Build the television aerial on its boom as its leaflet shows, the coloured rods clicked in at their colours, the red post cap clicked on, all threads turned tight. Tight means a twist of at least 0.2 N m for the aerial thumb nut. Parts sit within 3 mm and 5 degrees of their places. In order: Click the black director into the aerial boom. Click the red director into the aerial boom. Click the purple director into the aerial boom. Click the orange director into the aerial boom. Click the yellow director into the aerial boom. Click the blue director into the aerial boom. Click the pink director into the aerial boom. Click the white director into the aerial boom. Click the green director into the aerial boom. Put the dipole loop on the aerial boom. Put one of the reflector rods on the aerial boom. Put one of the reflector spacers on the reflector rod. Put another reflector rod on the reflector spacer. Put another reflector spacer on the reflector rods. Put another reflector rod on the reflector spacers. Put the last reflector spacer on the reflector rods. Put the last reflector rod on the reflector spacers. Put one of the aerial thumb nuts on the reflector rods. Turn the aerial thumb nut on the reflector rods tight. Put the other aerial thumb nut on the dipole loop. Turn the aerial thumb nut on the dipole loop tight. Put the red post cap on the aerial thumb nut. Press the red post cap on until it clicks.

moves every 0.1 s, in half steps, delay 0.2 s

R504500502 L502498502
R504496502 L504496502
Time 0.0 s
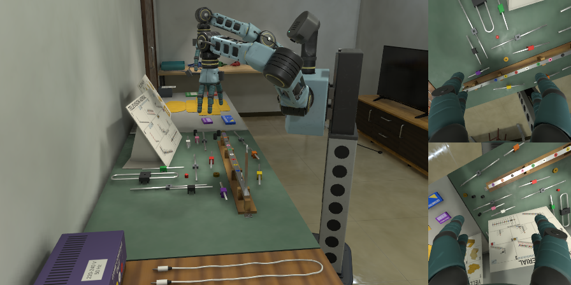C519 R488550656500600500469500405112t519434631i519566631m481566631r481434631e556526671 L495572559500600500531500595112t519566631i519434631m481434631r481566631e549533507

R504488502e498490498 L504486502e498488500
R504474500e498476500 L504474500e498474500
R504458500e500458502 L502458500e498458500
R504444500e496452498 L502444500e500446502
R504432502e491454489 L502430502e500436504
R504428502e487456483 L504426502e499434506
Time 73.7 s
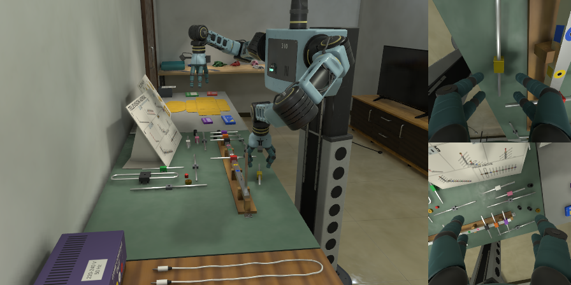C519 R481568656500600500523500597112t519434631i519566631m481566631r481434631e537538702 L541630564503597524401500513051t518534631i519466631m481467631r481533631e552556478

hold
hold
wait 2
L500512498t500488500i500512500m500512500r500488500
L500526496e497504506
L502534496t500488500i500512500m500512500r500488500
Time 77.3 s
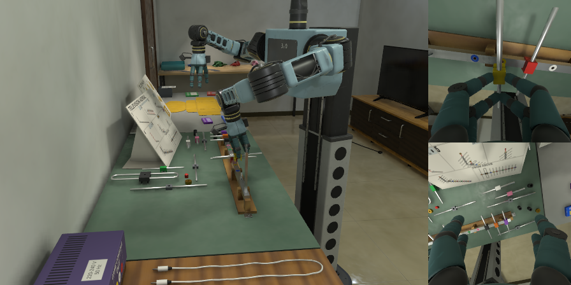C519 R481568656500600500523500597112t519434631i519566631m481566631r481434631e537538702 L523618560525597504483500599014t518514630i519484630m481495627r481506627e535541489

Le495500508
hold
hold
L504500500
hold
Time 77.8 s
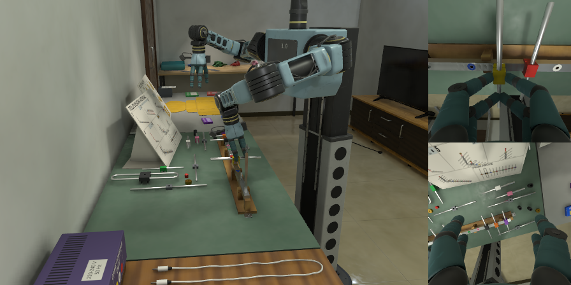C519 R481568656500600500523500597112t519434631i519566631m481566631r481434631e537538702 L522621560524597502491500600014t518514630i519484630m481495627r481506627e533542492

hold
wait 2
L502502500
L500506502
L500510502
L502512500
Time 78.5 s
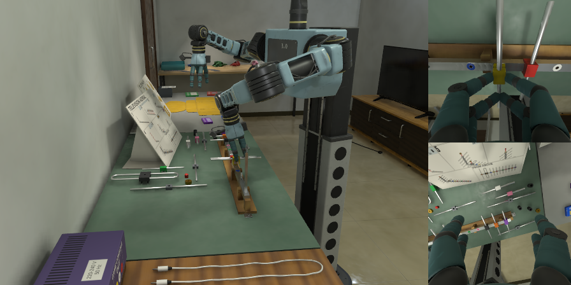C519 R481568656500600500523500597112t519434631i519566631m481566631r481434631e537538702 L522622560524597502491500600014t518514630i519484630m481495627r481506627e533542492

L502514498
L502514498
L502516498
L502514498
L502512498
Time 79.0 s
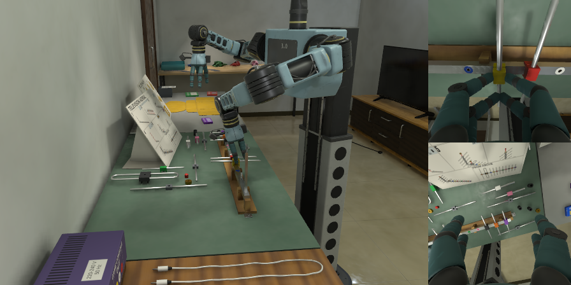C519 R481568656500600500523500597112t519434631i519566631m481566631r481434631e537538702 L522624561524597502491500600014t518514630i519484630m481495627r481506627e533543493

hold
L504504500
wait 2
Lt500489496i500518493m500509495r500490495
L502500498t500496499i500506498m500503499r500497499
Lt500501500i500499500m500499500r500501500
L502498498t500503500i500497500m500497500r500503500
